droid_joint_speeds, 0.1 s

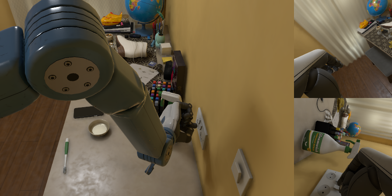R joints -22 115 -53 95 -50 -51 115, 482 -992 980, 32 -84 -43, 94 32 8, 0, tips 30 62 114, 24 68 177, 9 62 106, -14 57 94, -31 55 85. L joints 85 11 -62 83 46 -99 58, 842 -67 1248, 0 0 -100, -100 0 0, 136, tips 22 16 175, 30 -149 177, 6 -149 178, -18 -150 173, -40 -147 146. Torso joints 439. Camera -160 -797 1670, 76 -3 -65, -3 -100 1

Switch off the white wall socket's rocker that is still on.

[0.09, 0.30, -0.09, 0.67, 0.33, -0.31, -0.33, 1.00, 0.000, 0.000, 0.000, 0.000, 0.000, 0.000, 0.000, 0.000, 0.000, 0.000, 0.000, 0.000, 0.000, 0.000, 0.000, 0.02, 0.01, 0.01, 0.00, 0.01, -0.02, -0.01, 0.00, 0.000, 0.000, 0.000, 0.000, 0.000, 0.000, 0.000, 0.000, 0.000, 0.000, 0.000, 0.000, 0.000, 0.000, 0.000, -0.016]
